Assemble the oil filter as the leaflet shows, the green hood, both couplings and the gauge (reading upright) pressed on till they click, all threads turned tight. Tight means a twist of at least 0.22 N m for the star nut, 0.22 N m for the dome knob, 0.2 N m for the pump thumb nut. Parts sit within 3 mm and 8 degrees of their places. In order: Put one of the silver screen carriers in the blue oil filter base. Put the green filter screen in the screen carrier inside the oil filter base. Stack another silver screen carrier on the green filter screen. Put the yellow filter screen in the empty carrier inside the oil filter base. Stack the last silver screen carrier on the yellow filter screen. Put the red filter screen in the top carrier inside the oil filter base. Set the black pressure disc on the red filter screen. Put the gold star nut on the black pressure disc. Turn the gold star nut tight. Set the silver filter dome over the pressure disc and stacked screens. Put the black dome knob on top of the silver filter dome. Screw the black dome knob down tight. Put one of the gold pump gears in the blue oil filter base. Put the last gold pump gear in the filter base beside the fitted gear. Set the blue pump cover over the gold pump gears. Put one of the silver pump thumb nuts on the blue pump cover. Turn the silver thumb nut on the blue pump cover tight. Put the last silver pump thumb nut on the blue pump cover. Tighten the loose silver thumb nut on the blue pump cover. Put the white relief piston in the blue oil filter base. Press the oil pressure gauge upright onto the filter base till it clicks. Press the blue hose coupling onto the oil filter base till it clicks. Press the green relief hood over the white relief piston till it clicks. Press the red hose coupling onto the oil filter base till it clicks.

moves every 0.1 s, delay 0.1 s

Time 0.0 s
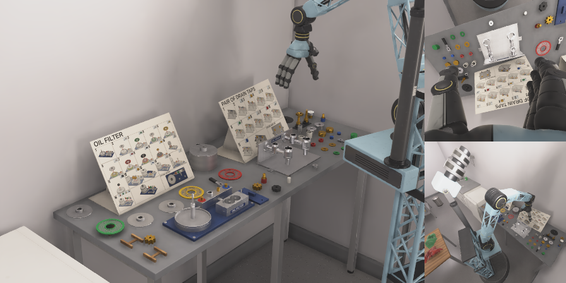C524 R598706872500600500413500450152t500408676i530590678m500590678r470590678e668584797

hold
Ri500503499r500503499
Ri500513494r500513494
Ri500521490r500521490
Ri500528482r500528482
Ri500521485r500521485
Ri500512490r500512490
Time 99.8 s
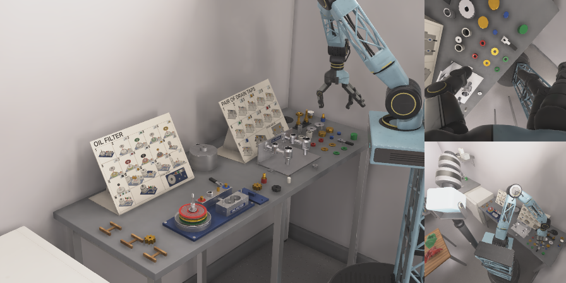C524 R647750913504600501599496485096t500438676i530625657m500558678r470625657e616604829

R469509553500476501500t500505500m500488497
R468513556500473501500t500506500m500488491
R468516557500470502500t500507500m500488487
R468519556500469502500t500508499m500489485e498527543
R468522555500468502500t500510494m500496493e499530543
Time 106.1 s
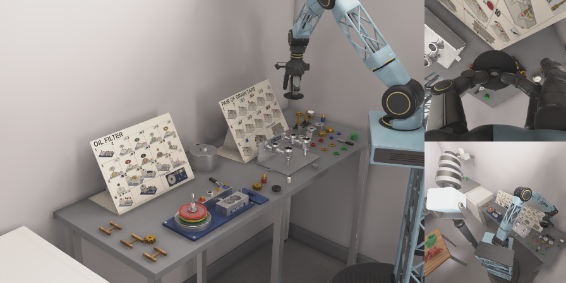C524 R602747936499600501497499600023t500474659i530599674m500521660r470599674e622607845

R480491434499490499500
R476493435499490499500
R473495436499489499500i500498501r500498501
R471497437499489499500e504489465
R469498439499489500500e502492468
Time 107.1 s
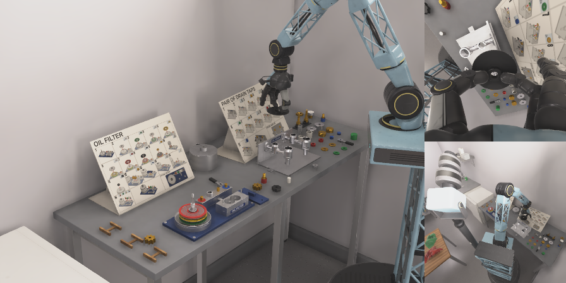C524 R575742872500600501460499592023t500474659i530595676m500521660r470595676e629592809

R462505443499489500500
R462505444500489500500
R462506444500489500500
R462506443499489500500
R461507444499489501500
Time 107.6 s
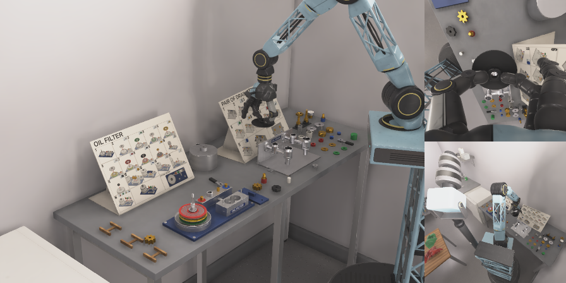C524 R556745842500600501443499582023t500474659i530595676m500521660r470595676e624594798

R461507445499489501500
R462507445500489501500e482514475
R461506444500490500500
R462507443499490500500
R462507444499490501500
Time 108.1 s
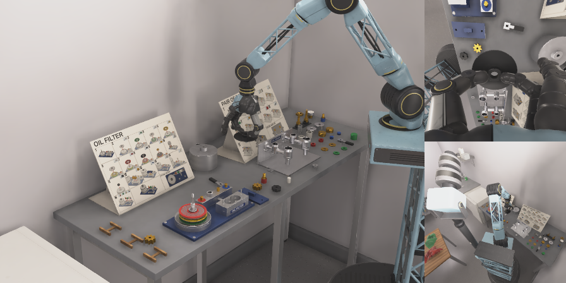C524 R535748813501600501428500569023t500474659i530595676m500521660r470595676e616600785

R463507444499490501500
R463506443500491501500
R464506442500491501500
R464506443500491501500
R465506442499492501500
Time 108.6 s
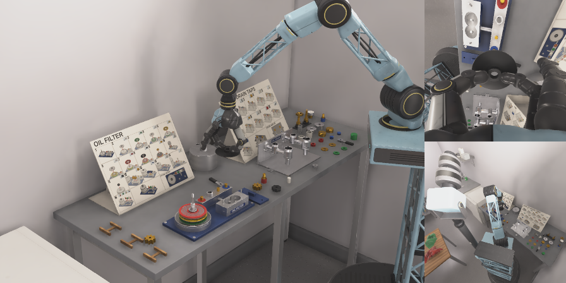C524 R516752784500600501417500556023t500474659i530595676m500521660r470595676e606610774

R465506442499492501500
R466506441499492500500e482530474
R466506442500493500500
R466507442500493501500
R469507445499494501500
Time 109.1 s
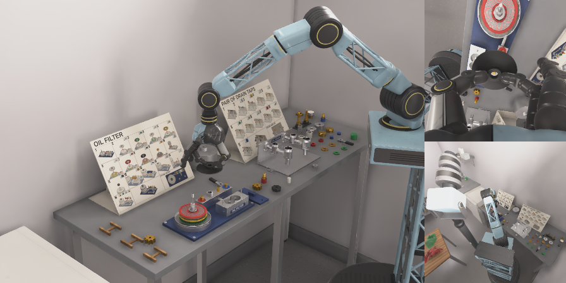C524 R498755754501600501410501544023t500474659i530595676m500521660r470595676e596625760

R474507452499495501500
R480506463
R486506473
R491508484
R496512494
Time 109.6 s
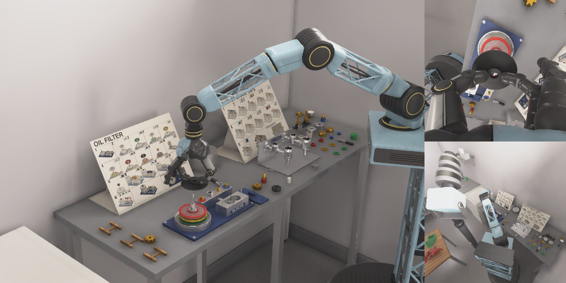C524 R486758731501600501407500538023t500474659i530595676m500521660r470595676e589641752

R499512500
R501506501
hold
hold
hold
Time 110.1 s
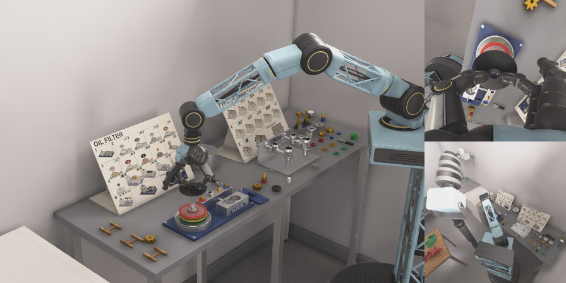C524 R485763729500600500407500538023t500474659i530595676m500521660r470595676e588644751

hold
R500510501
R500522501499500500500
R500533501
R499534500
R500530500
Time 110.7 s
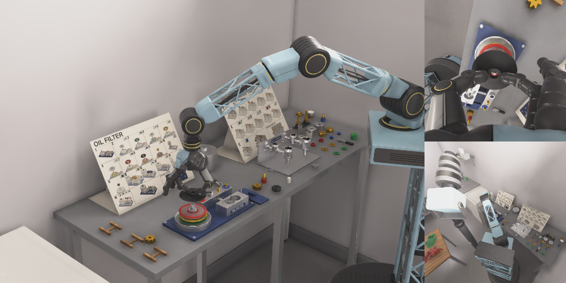C524 R485770730500600499407500538023t500474659i530595676m500521660r470595676e586648751

R501525500
R501518500
R501513500
R500506500
hold
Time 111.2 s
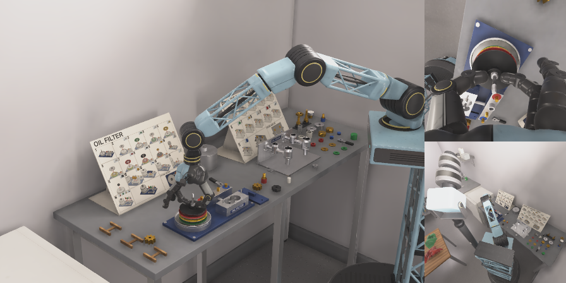C524 R485782729500600499407500538023t500474659i530595676m500520660r470595676e583655750

hold
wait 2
R500500500t500505498m500492497
R500501500t500500499m500499500
Rt500499500m500501500
hold
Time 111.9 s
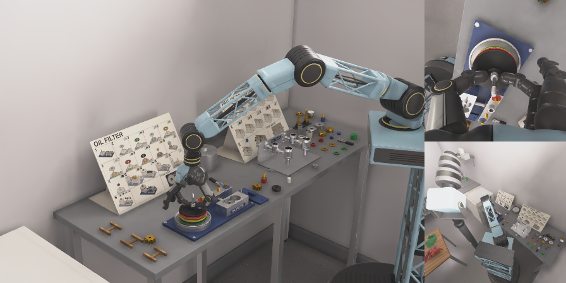C524 R485783729500600499407500538023t500474658i530595676m500520660r470595676e583655750

Rt500498500m500502500
R500498501t500497500i500509496m500504500r500509496
R500490501t500494500i500519490m500507500r500519490
R500479501t500492500i500520489m500510500r500520489
R500467500t500491501i500516489m500511501r500517489
R501462500t500493500i500512491r500512490
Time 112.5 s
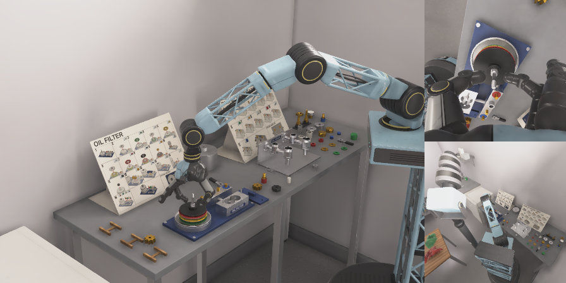C524 R485778730500600499407500538037t500468658i530613667m500529660r470613667e583653751

R502469503t500496500i500510492r500509492
R505480508m500502500
R514489523500499499500i500503497r500504497e510478507
R524492538500498499500
R534492553501498500500i500501499r500501499
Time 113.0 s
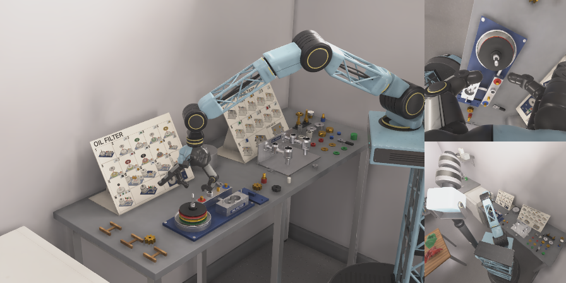C524 R489766736500600499407500537049t500463658i530623658m500535661r470624657e588642753

R539493561501498500500i500504497
R542494563501497499500
R543495562501497499500i500502498
R544495561502497499500
R545494562502497499500
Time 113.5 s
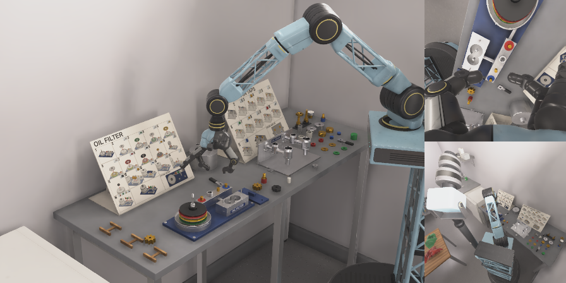C524 R509763766499600500405499532049t500463658i530625657m500535661r470624657e598622766

R545494562502497498500
R545494562502497498500
R546494560502497498500
R547494560502496499500e521478524
R547493560502496499500
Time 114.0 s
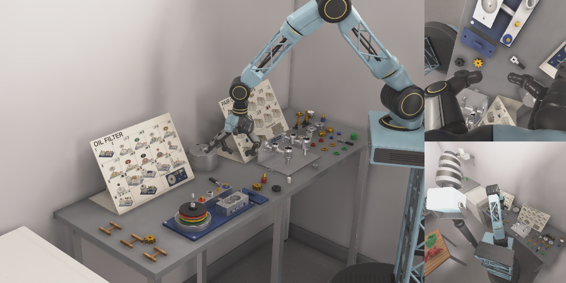C524 R532760797500600503404500527049t500463658i530625657m500535661r470625657e608607782

R547493559502496499500
R548493558502496499500
R549493557502497499500
R549492557502497499500
R549492557502496498500
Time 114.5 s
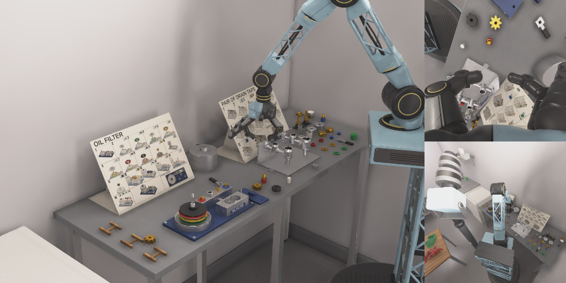C524 R557756827500600505402499520049t500463658i530625657m500535661r470625657e621596796

R549493558502496498500
R549494558503496499500
R548494558503496499500
R548494558502496499500
R547495559502496499500
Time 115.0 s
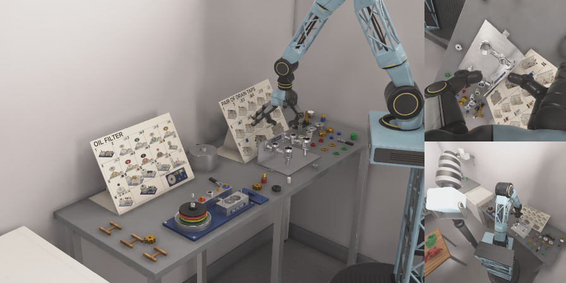C524 R582753857501600509401500512049t500463658i530625657m500535661r470625657e634589810

R546496560502497499500
R544497558502497499500e512499522
R540499557502497500500e509501522
R537500556502497500500
R536502557502497499500
